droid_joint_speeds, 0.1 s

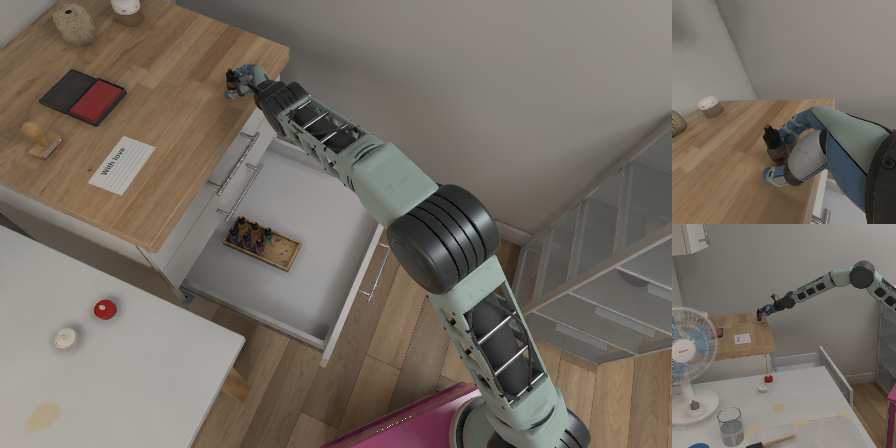R joints -25 42 -14 74 -1 1 79, 1144 211 903, 50 66 -56, 79 -61 0, 43, tips 13 11 105, 20 67 105, 5 67 105, -9 34 55, -18 33 50. Camera 428 324 1631, 39 -24 -89, -37 -92 9

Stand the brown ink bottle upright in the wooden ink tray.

[0.00, 0.00, 0.00, 0.00, 0.00, 0.00, 0.00, 0.72, 0.000, 0.027, 0.001, 0.000, -0.048, 0.000, 0.000, -0.042, 0.001, 0.000, 0.000, 0.000, 0.000, 0.000, 0.000]
